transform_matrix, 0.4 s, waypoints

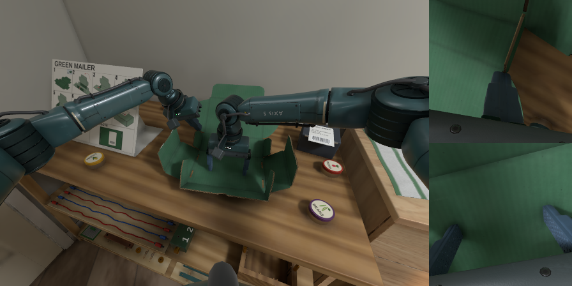R 509 -23 15, 0 0 -100, 14 99 0, 99. L 636 82 91, 34 -42 -84, 27 90 -34, 0. Base. Head 2 38. Camera 113 3 424, 79 3 -61, 4 -100 0
right matrix: -0.990 0.139 0.003 0.509 0.139 0.990 -0.002 -0.023 -0.003 -0.001 -1.000 0.015; gripper: 0.099
left matrix: -0.903 0.270 0.335 0.636 0.113 0.900 -0.421 0.082 -0.415 -0.342 -0.843 0.091; gripper: 0.000
base: 0.000 0.000 0.000
head: 0.038 0.661

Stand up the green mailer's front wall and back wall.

right matrix: -0.990 0.144 -0.004 0.509 0.144 0.989 -0.021 -0.024 0.001 -0.022 -1.000 0.002; gripper: 0.100
left matrix: -0.905 0.276 0.324 0.581 0.119 0.895 -0.429 0.088 -0.408 -0.350 -0.843 0.078
head: 0.040 0.660
